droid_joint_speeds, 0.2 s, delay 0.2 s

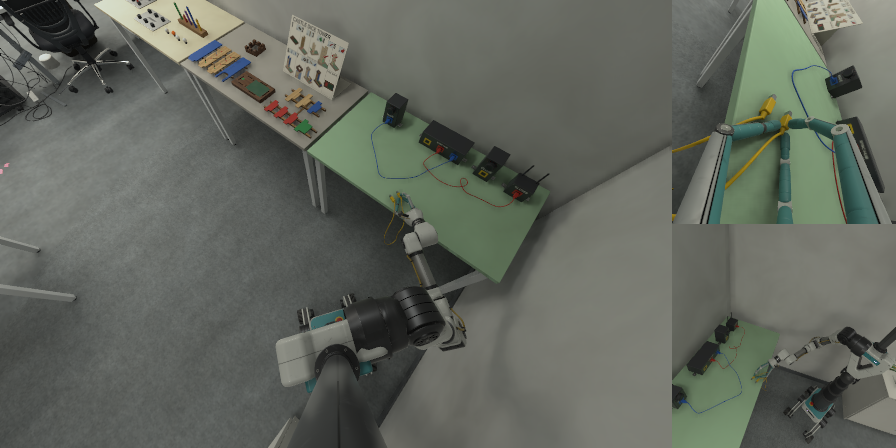R joints -21 28 11 109 20 -28 71, 540 -502 14, 88 -9 -46, 14 -89 44, 13, tips 0 -12 199, 12 7 200, -10 8 199. Torso joints 398. Base. Camera 42 -24 1099, 38 -11 -92, -28 -96 0

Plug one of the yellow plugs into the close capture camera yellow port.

[0.00, 0.00, 0.00, -0.01, 0.01, 0.01, 0.00, 1.00, 0.000, 0.024, -0.004, -0.012, -0.005, 0.000, 0.026, -0.004, -0.004, 0.000, 0.000, 0.000, 0.00]
